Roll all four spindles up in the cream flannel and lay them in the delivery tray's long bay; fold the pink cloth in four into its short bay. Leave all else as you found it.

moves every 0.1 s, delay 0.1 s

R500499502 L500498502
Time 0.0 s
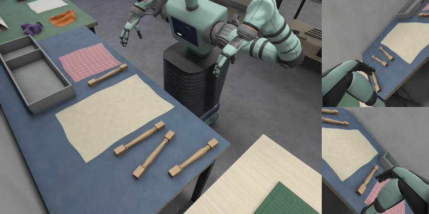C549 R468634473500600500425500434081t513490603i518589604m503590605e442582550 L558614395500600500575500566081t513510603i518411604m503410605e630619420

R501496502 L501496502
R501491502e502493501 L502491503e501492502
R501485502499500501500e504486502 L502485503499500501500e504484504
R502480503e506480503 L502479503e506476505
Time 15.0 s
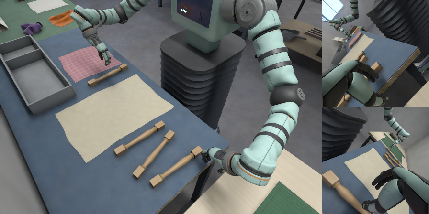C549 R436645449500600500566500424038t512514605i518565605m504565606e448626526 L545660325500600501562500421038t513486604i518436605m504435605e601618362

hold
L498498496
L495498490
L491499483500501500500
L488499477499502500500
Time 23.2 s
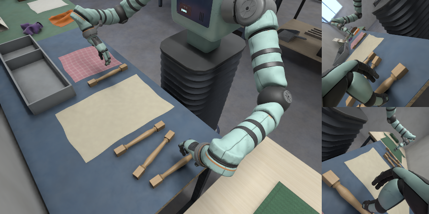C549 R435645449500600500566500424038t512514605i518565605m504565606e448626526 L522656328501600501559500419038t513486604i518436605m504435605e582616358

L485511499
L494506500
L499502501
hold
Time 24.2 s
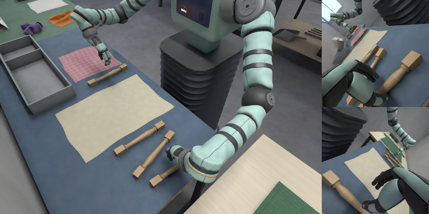C549 R436645449500600500566500424038t512514605i518565605m504565606e448626526 L515661327500600500559500419038t513486604i518436605m504435605e577617358

hold
hold
L500499501
L500500502
L499502502500501500500
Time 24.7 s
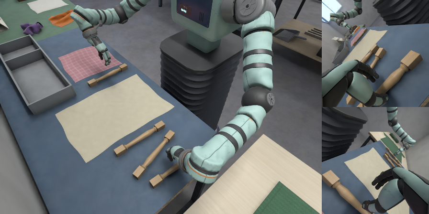C549 R436645449500600500566500424038t512514605i518565605m504565606e448626526 L516661327500600500559500419038t513486604i518436605m504435605e577617358

L499503502
L499503502
L499503503
L499503502
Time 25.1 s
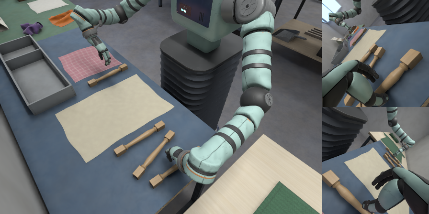C549 R436645449500600500566500424038t512514605i518565605m504565606e448626526 L515663328500600500558500418038t513486604i518436605m504435605e576618359

L500504502
L501504501
L501504501
L501503501
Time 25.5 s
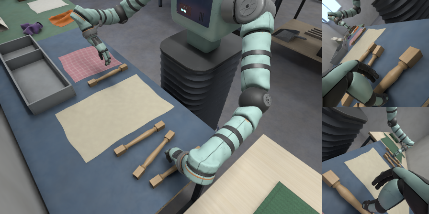C549 R436645450500600500566500424038t512514605i518565605m504565606e448626526 L515666328500600500558500418038t513486604i518436605m504435605e575619360

L501503501
L500504501
L500504501
L501504501
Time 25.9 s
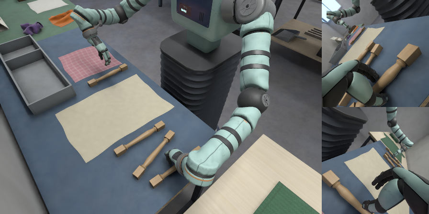C549 R436645450500600500566500424038t512514605i518565605m504565606e448626526 L515668328500600500558500418038t513486604i518436605m504435605e574620360

L501504501
L501505501
L501498500
L501498500
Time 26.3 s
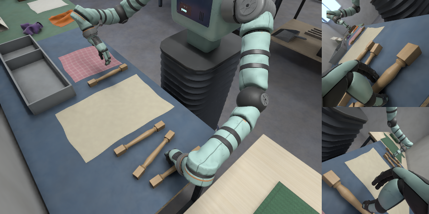C549 R436646450500600500566500424038t512514605i518565605m504565606e448626526 L515668328500600500558500418038t513487604i518436605m504436605e574619360

hold
hold
hold
hold
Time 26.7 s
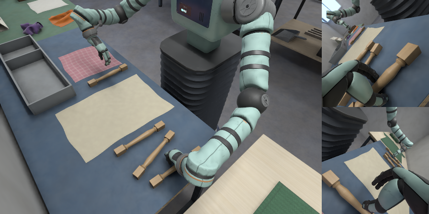C549 R436645450500600500566500424038t512514605i518565605m504565606e448626526 L515668328500600500558500418038t513487604i518435605m504436605e574620360

R501505501 L501497501
R501514501 L501495501t500497500i500503500m500502500
R500523501 L501495501t500492500i500508500m500508500
R500529501 Lt500488500i500512500m500512500
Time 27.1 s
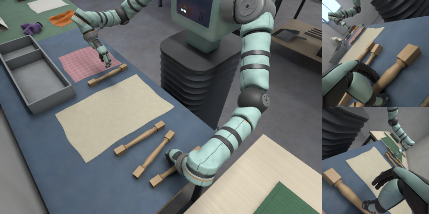C549 R435652450500600500566500424038t512514605i518565605m504565606e451629526 L515667328500600500558500418034t513484604i518438605m504438605e575619360

R501525501 L501498501499500501500t500489500i500512500m500512500
R501516501e510510495 Lt500491500i500506500m500505500
R501508501 Lt500499500i500503500m500504500
Lt500496498i500504498m500501499
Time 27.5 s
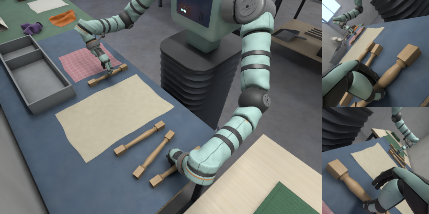C549 R436661450500600500566500425038t512514605i518565605m504565606e455634525 L515667328499600499558500419017t513476605i518447606m504447606e575620360

Lt501490496i500508497m500503498
Lt502485495i499510496m500504498
hold
L501497502t501485496i499510497m500505499
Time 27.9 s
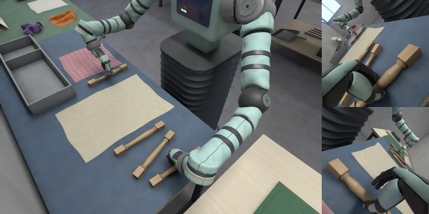C549 R436661450500600500566500425038t512514605i518565605m504565606e455634525 L515667328500600499558500418015t513475604i517448605m503448605e575620360

L501491502
L500482501500499500500
L498469504500497500500
L495462509500495500500
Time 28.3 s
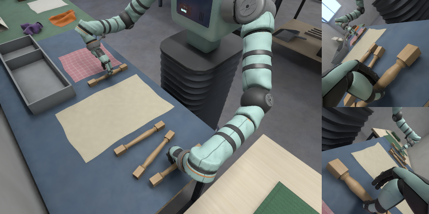C549 R436660450500600500566500425038t512514605i518565605m504565606e455634525 L514657329500600499561499420014t513475604i517448605m503448605e578618359

L489472517500489500500
L483486523501484500500
L481494526501483500500
L481497526500483500500
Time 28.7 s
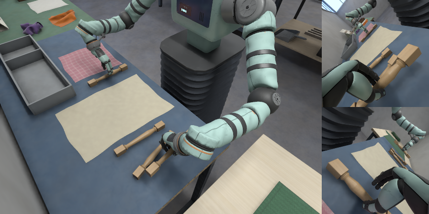C549 R436660450500600500566500425038t512514605i518565605m504565606e455634525 L508652337501600499575499434014t513475604i517448605m503448605e582619360

L482497526500482501500e502516511
L482497526501482501500
L481497526500482501500
L481497526500483501500
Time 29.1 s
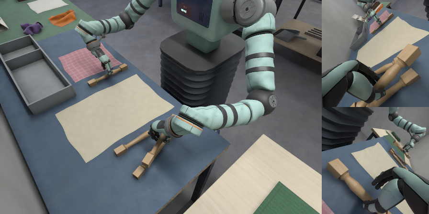C549 R436660450500600500566500425038t512514605i518565605m504565606e455634525 L499652349500600499590499457014t513475604i517448605m503448605e583625364

L482496526500483500500
L482497526500482500500e491511510
L482497526500482501500e489512512
L482497526501483501500e487510511
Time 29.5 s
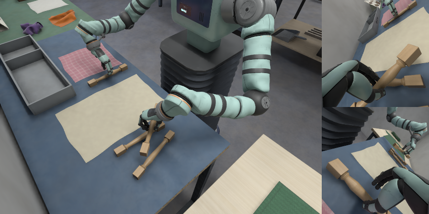C549 R436660450500600500566500425038t512514605i518565605m504565606e455634525 L490651360500600499599500483014t513475604i517448605m503448605e580630368

L482497527501483500500e484509511
L481497527500482500500e481510512
L481496526500482500500e479510513
L482496526500483500500e477509515
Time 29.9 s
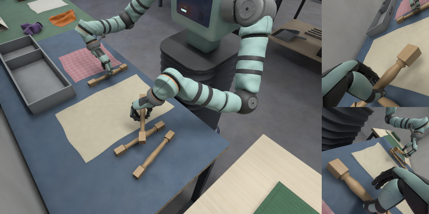C549 R436661450500600500566500424038t512514605i518565605m504565606e455634525 L482650371501600500599499511014t513475604i517448605m503448605e572634374

L482496526500483500500
L482497526500482501500
L482497526500482501500
R501498500 L482496525500483500500
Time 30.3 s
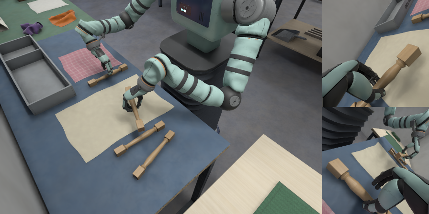C549 R436661450500600500566500425038t512514605i518565605m504565606e455634525 L473649383500600500593500537014t513475604i517448605m503448605e561638382

L482496525500483500500
L482498526500483500500e472497516
L482504527500486500500e475491504
L482509525500489500500e479489500
